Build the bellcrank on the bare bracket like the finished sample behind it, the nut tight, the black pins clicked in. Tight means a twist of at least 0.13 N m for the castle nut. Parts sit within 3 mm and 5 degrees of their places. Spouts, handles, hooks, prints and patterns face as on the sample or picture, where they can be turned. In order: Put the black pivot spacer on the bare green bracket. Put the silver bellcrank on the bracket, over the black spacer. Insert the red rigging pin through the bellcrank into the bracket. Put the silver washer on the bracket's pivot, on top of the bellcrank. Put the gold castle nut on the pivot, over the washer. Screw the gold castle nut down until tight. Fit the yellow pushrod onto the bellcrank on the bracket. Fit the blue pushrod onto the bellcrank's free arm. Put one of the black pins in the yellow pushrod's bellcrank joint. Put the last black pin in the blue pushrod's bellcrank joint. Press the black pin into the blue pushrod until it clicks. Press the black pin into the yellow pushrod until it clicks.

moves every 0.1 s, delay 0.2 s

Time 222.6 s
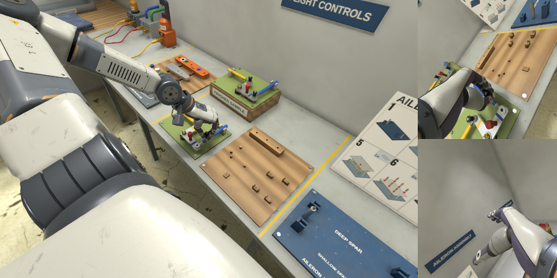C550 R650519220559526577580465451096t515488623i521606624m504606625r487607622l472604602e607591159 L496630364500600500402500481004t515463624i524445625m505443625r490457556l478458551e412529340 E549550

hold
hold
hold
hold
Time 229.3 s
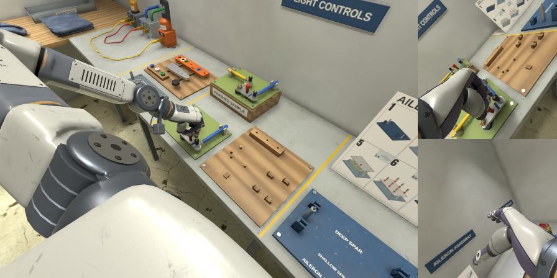C550 R650519220559526577580464451096t515488623i521606624m504606625r487607622l472604602e608591159 L489629364517598505407518469000t522456580i518453624m506457574r490460566l477462559e401533329 E549550

L499502500499491492500
L499502500499491492500
L499503500500492492500
L499505499500495495500
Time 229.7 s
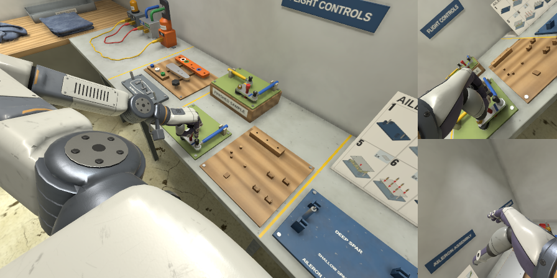C550 R650519220559526577580464451096t515488623i521606624m504606625r487607622l472604602e608591159 L489630364528596507414528457000t521456580i518453624m506457574r490460566l477462559e396540324 E549550

L500504500500497497500
hold
hold
hold
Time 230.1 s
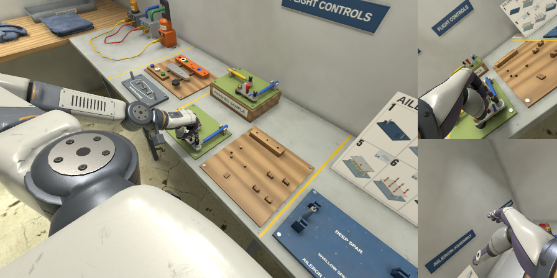C550 R650519220559526577580464451096t515488623i521606624m504606625r487607622l472604602e608591159 L489631364533594509419533451000t521456580i518453624m506457574r490460566l477462559e392548319 E549550

hold
hold
L500501500
hold
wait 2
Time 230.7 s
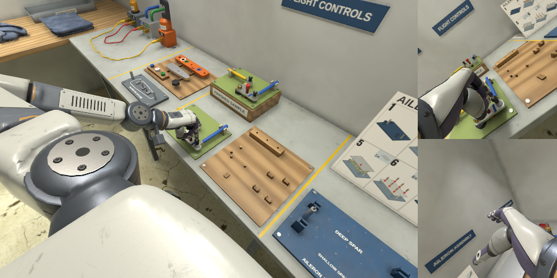C550 R650519220559526577580464451096t515488623i521606624m504606625r487607622l472604602e608591159 L489631364533594510420534451000t521456580i518453624m506457574r490460566l477462559e392548319 E549550

L500501500
L499504500
L499506500
L500508500
L500508500
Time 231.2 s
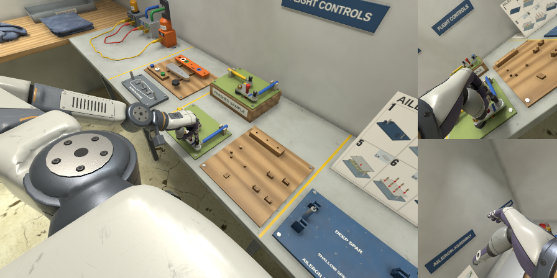C550 R650519220559526577580464451096t515488623i521606624m504606625r487607622l472604602e608591159 L489632364533594509420534451000t521456580i518453624m506457574r490460566l477462559e392549319 E549550

L500508500
L499509499
L499511500
L499513500i499498501
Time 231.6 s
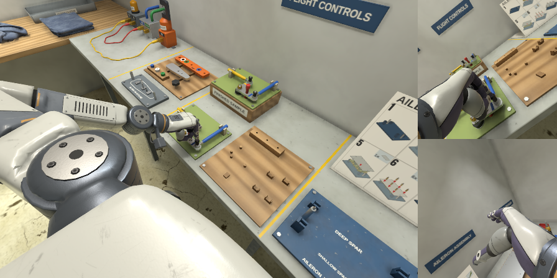C550 R650519220559526577580465451096t515488623i521606624m504606625r487607622l472604602e608591159 L489634364534594510420534451000t521456580i518453624m506457574r490460566l477462559e392552319 E549550

L499514501
L500513500
L499516500
L499517500i499499500
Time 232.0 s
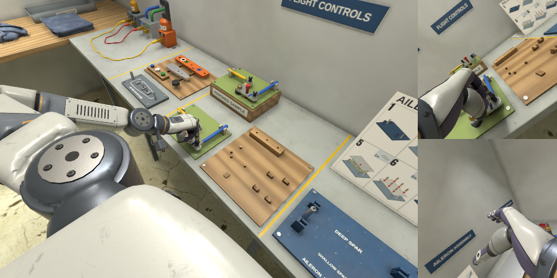C550 R650519220559526577580464451096t515488623i521606624m504606625r487607622l472604602e608591159 L489636364534593510420535451000t521456580i517454624m506457574r490460566l477462559e392554319 E549550

L499519500
L498520500
L498520500i499497501
Li499496502
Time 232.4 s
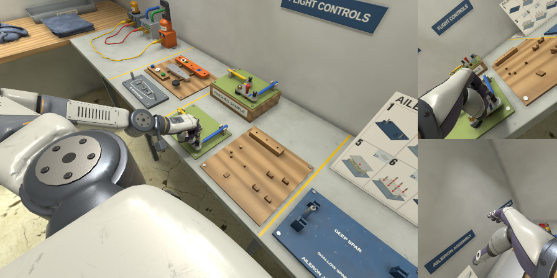C550 R650519220559526577580465451096t515488623i521606624m504606625r487607622l472604602e608591160 L490636365535593511421536451000t521456580i518455623m506457574r490460566l477462559e392556320 E549550

hold
hold
L498521500i499497501
Li499496501
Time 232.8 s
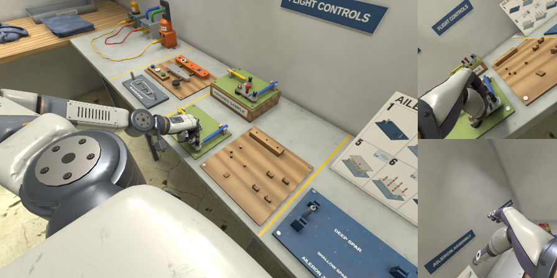C550 R650519220559526577580465451096t515488623i521606624m504606625r487607622l472604602e608591161 L489636365535593511420536451000t521456580i517454624m506457574r490460566l477462559e392556320 E549550

Li499495501
L498518500
L498504501i498492503
L499489504i498491503
L501483516499500502500i499498501
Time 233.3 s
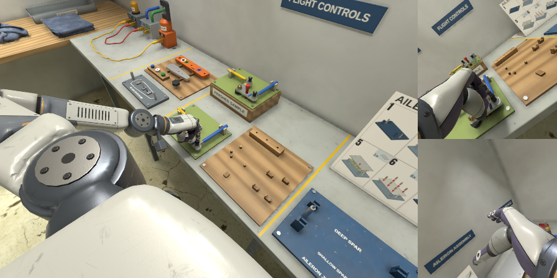C550 R650519220559526577580465451096t515488623i521606624m504606625r487607622l472604602e608591160 L489636365535593511420536451000t521456580i517453623m506457574r490460566l477462559e392556319 E549550

L502482528499500501500i500504499
L499489539499500501500i501504499
L498494546499500501500i500502499
L497499545
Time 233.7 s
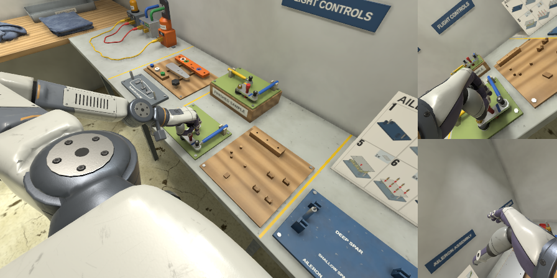C550 R650519220559526577580464451096t515488623i521606624m504606625r487607622l472604602e608590158 L489631369532594509419532450000t521456580i517450625m506457574r490460566l477462559e393549321 E549550

L498501540499500501500i500501500
L498503526i500501500
L499505513i500501500
L499504504
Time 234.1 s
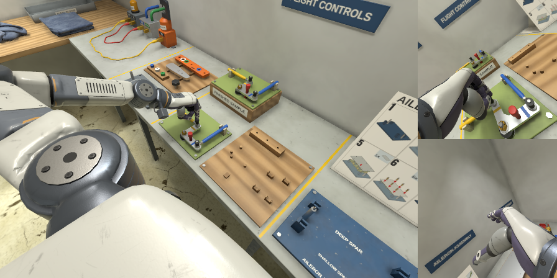C550 R650519220559526577580464451096t515488623i521606624m504606625r487607622l472604602e608591159 L488630385532595507419531450000t521456580i517452624m506457574r490460566l477462559e397555326 E549550

hold
hold
Li500499500
hold
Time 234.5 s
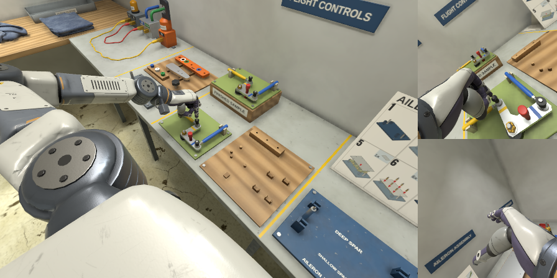C550 R650519220559526577580464451096t515488623i521606624m504606625r487607622l472604602e608591159 L488631390531595507419530450000t521456580i517453624m506457574r490460566l477462559e398557328 E549550

Li500499500
hold
Li500498501
Li500498501
hold
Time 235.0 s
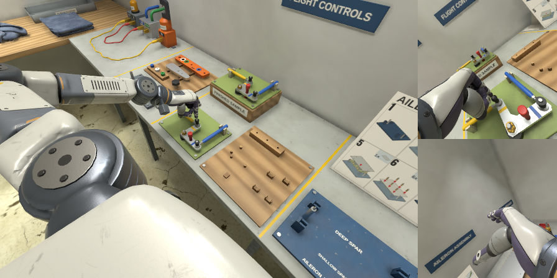C550 R650519220559526577580464451096t515488623i521606624m504606625r487607622l472604602e608591159 L488631390531595507419530450000t521456580i518455624m506457574r490460566l477462559e398556328 E549550

hold
L500502500
L500505500
L501507500
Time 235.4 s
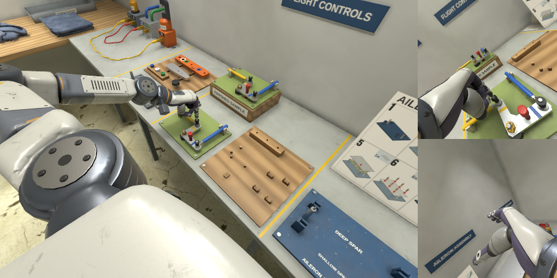C550 R650519220559526577580464451096t515488623i521606624m504606625r487607622l472604602e608591159 L488631390531595507419530450000t521456580i518453624m506457574r490460566l477462559e398556328 E549550

L500507500
L500507500
L499507500
L500509499i499499500
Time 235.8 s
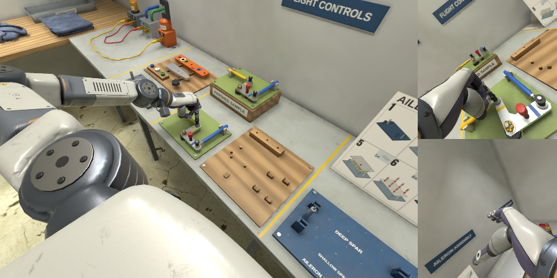C550 R650519220559526577580464451096t515488623i521606624m504606625r487607622l472604602e608591159 L488633390531595507419531450000t521456580i518453624m506457574r490460566l477462559e398558328 E549550

L499511499
L499513500
L499514500i499498501
L499514500i499497501
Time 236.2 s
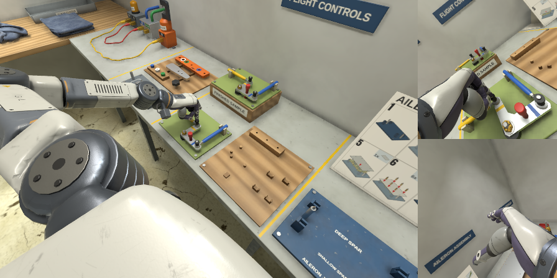C550 R650519220559526577580465451096t515488623i521606624m504606625r487607622l472604602e608591160 L488635391532594508419531450000t521456580i518454624m506457574r490460566l477462559e399559329 E549550

L498515499i499497501
L497518499i499496501
L497520499
L497522499i499496501
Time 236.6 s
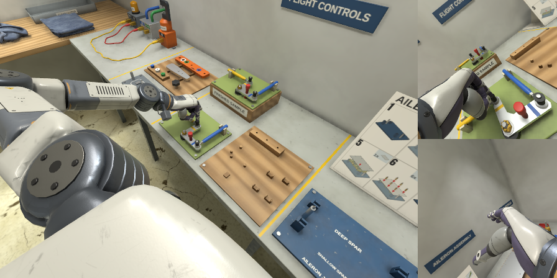C550 R650519220559526577580465451096t515488623i521606624m504606625r487607622l472604602e608591160 L489636391532594508419532450000t521456580i517454624m506457574r490460566l477462559e399561330 E549550

L497523499
Li499495502
hold
hold
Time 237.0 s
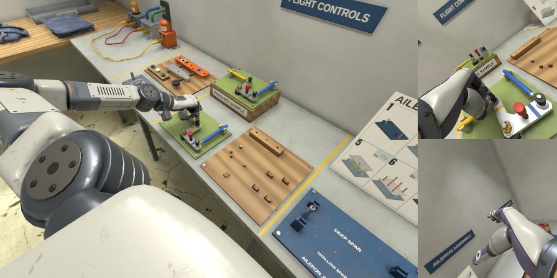C550 R650519220559526577580465451096t515488623i521606624m504606625r487607622l472604602e608591161 L489636392533594509420533450000t521457580i518455624m506457574r490460566l477462559e399562331 E549550

L496506499i499494502
L496489499499502502500i499495502
L497474499501505499500i499496501
L495461497504510495500
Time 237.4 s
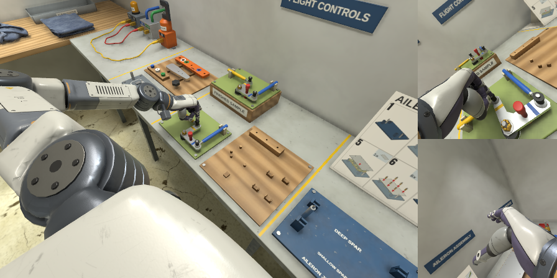C550 R650519220559526577580465451096t515488623i521606624m504606625r487607622l472604602e608591160 L488636391532594508419532450000t521456580i517452624m506457574r490460566l477462559e399561330 E549550

L486455490506514494500i500502500
L478456485508516493500
L474464484507515493500i501503499
L474474485506513493500
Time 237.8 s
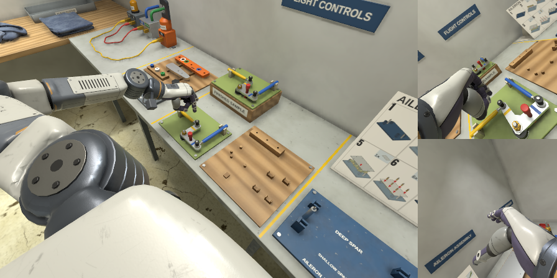C550 R650519220559526577580464451096t515488623i521606624m504606625r487607622l472604602e608591159 L485623389537593508415537462000t521456580i517449625m506457574r490460566l477462559e394561321 E549550

L478483487503510495500i500499500
L484490490502506497500i499498501
L492495495i499498501
L498499498500501500500
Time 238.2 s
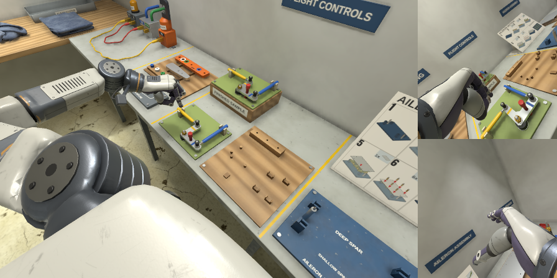C550 R650519220559526577580464451096t515488623i521606624m504606625r487607622l472604602e608591159 L475610382547588508414548482000t521456580i518454624m506457574r490460566l477462559e389568309 E549550

L500501500
L500501501
hold
hold
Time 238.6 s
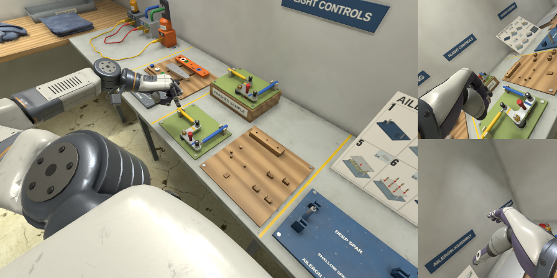C550 R650519220559526577580464451096t515488623i521606624m504606625r487607622l472604602e608591159 L474609381547588508414548484000t521456580i517453624m506457574r490460566l477462559e388569307 E549550

hold
Lt499499508i499490503m500500504r500500501
Lt498508529i497471505m499498521r500501513l501501506
Lt495532543i499457503m498477542r499492537l500499527
Lt495551534i502455498m498445545r497456553l497475546
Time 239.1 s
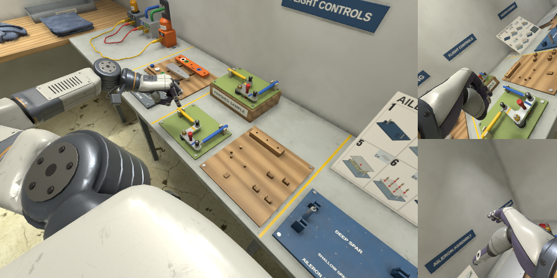C550 R650519220559526577580464451096t515488623i521606624m504606625r487607622l472604602e608591159 L474609381547588508414548484000t521456585i517448626m506457577r490460567l477462559e389569307 E549550

Lt496547516i503468496m499446530r498439542l493441539
Lt498530501i502481496m500460510r499447518l494437516
Li504490498m500482500r500470501l498461498
Lt500504499r500487498l500484493
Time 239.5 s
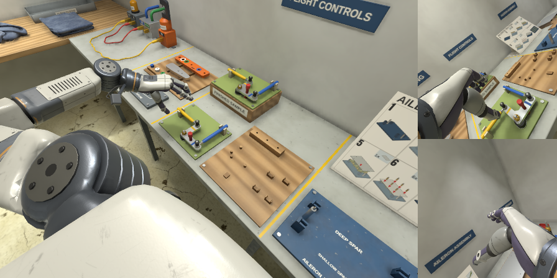C550 R650519220559526577580464451096t515488623i521606624m504606625r487607622l472604602e608591159 L474609381547588508414548484087t515505625i518401626m504406626r488414624l473424610e389569307 E549550

Lm500496499r500493499l500494497
hold
hold
hold
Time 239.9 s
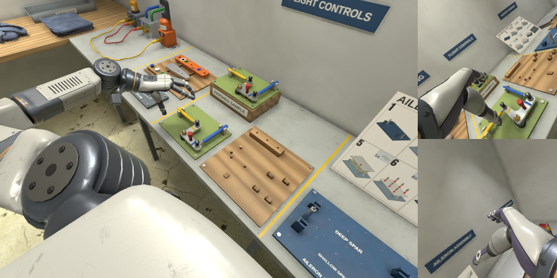C550 R650519220559526577580464451096t515488623i521606624m504606625r487607622l472604602e608591159 L474609381547588508414548484096t515512623i521395625m504394625r488394622l472398604e389569307 E549550

hold
hold
hold
hold
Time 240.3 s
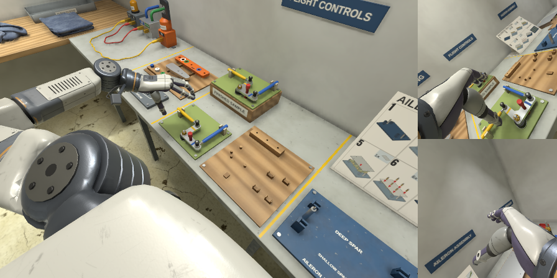C550 R650519220559526577580464451096t515488623i521606624m504606625r487607622l472604602e608591159 L474609381547588508414548484096t515512623i521396625m504394625r488393622l472396602e389569307 E549550

hold
hold
hold
hold
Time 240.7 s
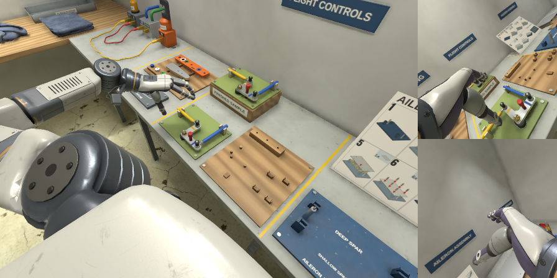C550 R650519220559526577580464451096t515488623i521606624m504606625r487607622l472604602e608591159 L474609381547588508414548484096t515512623i521396625m504394625r488393622l472396602e389569307 E549550

done
